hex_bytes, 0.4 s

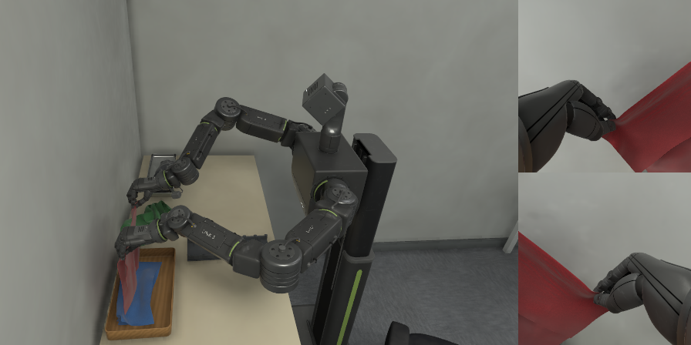R -346 776 1019, -44 90 -8, -89 -45 -13, 0, tips 12 32 104, 19 41 105, 4 41 105, -11 38 102, -23 40 92. L -316 776 807, -45 89 -1, 89 44 12, 0, tips 13 -33 104, 19 -42 105, 3 -40 105, -11 -38 102, -23 -40 92. Base. Camera 1069, 4 52 85, 100 -7 0

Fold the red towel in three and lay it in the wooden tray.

7FF929964845809802FFF8008008008008008008008008008008008008008008007E86CF9657C880C7FCFFF800800800800800800800800800800800800800800800800800800
